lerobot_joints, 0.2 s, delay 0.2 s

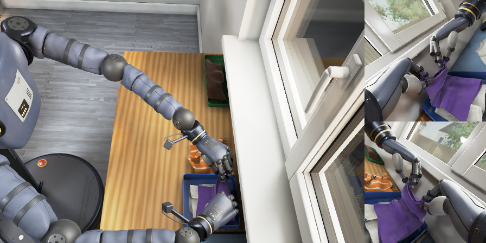R joints 66 38 -54 47 125 -47 -66, 756 -263 882, 36 43 -83, 61 56 55, 0, tips 15 43 125, 21 54 127, 3 50 126, -13 47 122, -28 49 110. L joints 76 -7 -80 36 82 -15 -6, 756 -176 882, 37 -42 -83, -63 55 -56, 0, tips 15 -48 122, 23 -58 127, 4 -57 127, -12 -46 121, -27 -50 109. Torso joints 590. Base. Camera 577 -668 1846, 4 59 -80, 100 0 5
{"right_j1.pos": 65.8, "right_j2.pos": 37.7, "right_j3.pos": -54.5, "right_j4.pos": 46.9, "right_j5.pos": 124.8, "right_j6.pos": -46.8, "right_j7.pos": -65.7, "right_grip.pos": 0, "right_thumb_x.pos": 14.8, "right_thumb_y.pos": 42.6, "right_thumb_z.pos": 124.8, "right_index_x.pos": 20.7, "right_index_y.pos": 53.9, "right_index_z.pos": 126.6, "right_middle_x.pos": 3.3, "right_middle_y.pos": 50.3, "right_middle_z.pos": 125.7, "right_ring_x.pos": -12.6, "right_ring_y.pos": 47.2, "right_ring_z.pos": 121.9, "right_little_x.pos": -27.8, "right_little_y.pos": 49.0, "right_little_z.pos": 109.6, "left_j1.pos": 76.0, "left_j2.pos": -6.7, "left_j3.pos": -80.0, "left_j4.pos": 36.0, "left_j5.pos": 82.0, "left_j6.pos": -14.6, "left_j7.pos": -6.3, "left_grip.pos": 0, "left_thumb_x.pos": 15.1, "left_thumb_y.pos": -48.4, "left_thumb_z.pos": 122.0, "left_index_x.pos": 22.6, "left_index_y.pos": -58.1, "left_index_z.pos": 126.9, "left_middle_x.pos": 3.7, "left_middle_y.pos": -57.0, "left_middle_z.pos": 126.5, "left_ring_x.pos": -12.3, "left_ring_y.pos": -46.3, "left_ring_z.pos": 120.7, "left_little_x.pos": -27.1, "left_little_y.pos": -50.4, "left_little_z.pos": 109.0, "t1.pos": 589.8, "forward.pos": 0.0, "left.pos": 0.0, "turn_left.pos": 0.0}

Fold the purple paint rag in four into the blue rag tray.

{"right_j1.pos": 62.7, "right_j2.pos": 40.9, "right_j3.pos": -57.2, "right_j4.pos": 52.8, "right_j5.pos": 125.9, "right_j6.pos": -43.4, "right_j7.pos": -64.7, "right_grip.pos": 0, "right_thumb_x.pos": 16.9, "right_thumb_y.pos": 62.7, "right_thumb_z.pos": 116.7, "right_index_x.pos": 19.7, "right_index_y.pos": 38.0, "right_index_z.pos": 120.5, "right_middle_x.pos": 4.0, "right_middle_y.pos": 44.5, "right_middle_z.pos": 123.3, "right_ring_x.pos": -12.6, "right_ring_y.pos": 47.7, "right_ring_z.pos": 122.0, "right_little_x.pos": -27.8, "right_little_y.pos": 49.4, "right_little_z.pos": 109.6, "left_j1.pos": 74.4, "left_j2.pos": -4.3, "left_j3.pos": -84.2, "left_j4.pos": 41.8, "left_j5.pos": 68.5, "left_j6.pos": -13.8, "left_j7.pos": 10.1, "left_grip.pos": 0, "left_thumb_x.pos": 16.8, "left_thumb_y.pos": -59.0, "left_thumb_z.pos": 117.6, "left_index_x.pos": 19.7, "left_index_y.pos": -42.9, "left_index_z.pos": 121.2, "left_middle_x.pos": 4.4, "left_middle_y.pos": -49.5, "left_middle_z.pos": 122.6, "left_ring_x.pos": -11.9, "left_ring_y.pos": -45.9, "left_ring_z.pos": 120.3, "left_little_x.pos": -27.1, "left_little_y.pos": -50.3, "left_little_z.pos": 109.0, "t1.pos": 590.4, "forward.pos": 0.1, "left.pos": 0.0, "turn_left.pos": 0.0}
